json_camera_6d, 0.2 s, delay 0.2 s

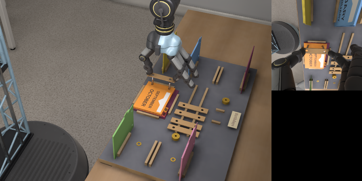R 96 -63 1411, 2 75 66, 92 25 -31, 75, tips 0 -50 175, 30 111 167, 0 49 177, -30 116 165. Camera 1002, -1 -74 -67
{"arm": {"position": [0.096, -0.063, 1.411], "rotation": [0.394, -0.614, 0.684, 0.919, 0.249, -0.305], "gripper": 0.075, "thumb": [0.000, -0.050, 0.175], "index": [0.030, 0.111, 0.167], "middle": [0.000, 0.049, 0.177], "ring": [-0.030, 0.116, 0.165]}}

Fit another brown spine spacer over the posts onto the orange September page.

{"arm": {"position": [0.095, -0.061, 1.414], "rotation": [0.394, -0.605, 0.692, 0.919, 0.254, -0.301], "gripper": 0.061, "thumb": [0.000, -0.044, 0.174], "index": [0.030, 0.111, 0.167], "middle": [0.000, 0.040, 0.176], "ring": [-0.030, 0.118, 0.164]}}
